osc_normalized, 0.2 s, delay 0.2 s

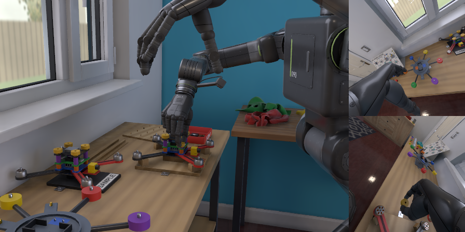R 405 -37 874, 0 0 -100, 47 88 0, 8, tips 15 30 124, 16 62 125, 7 44 66, -10 41 58, -21 40 53. L 449 386 1136, 0 0 -100, -100 0 0, 96, tips 15 12 123, 21 -106 124, 4 -106 125, -13 -107 122, -28 -104 102. Camera 509 978 1194, -8 -97 -23, -100 8 2

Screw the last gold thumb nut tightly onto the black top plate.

[0.038, -0.288, 0.024, 0.016, 0.003, -0.109, 1.00, 0.000, 0.000, 0.000, 0.000, 0.000, 0.000, 0.000, 0.007, -0.009, 0.001, 0.006, -0.009, 0.000, 0.000, 0.000, -0.003, 0.000, 0.001, 0.000, 0.000, 0.000, -1.00, 0.000, 0.000, 0.000, 0.000, 0.000, 0.000, 0.000, 0.000, 0.000, 0.000, 0.000, 0.000, 0.000, 0.000, 0.000]
